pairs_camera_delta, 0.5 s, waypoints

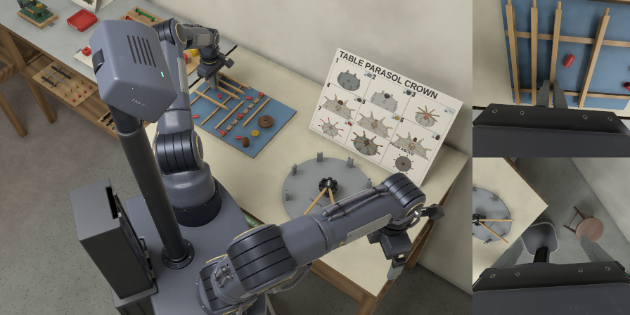R 324 206 1108, 8 60 80, 20 78 -60, 110. L -83 -277 1891, 8 60 80, -63 65 -43, 7. Base. Camera 1364, -8 -60 -80

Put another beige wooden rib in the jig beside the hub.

L: position x=+3 y=-17 z=-34 grip=-7 | base forward=+0 left=+0 turn_left=+0.0
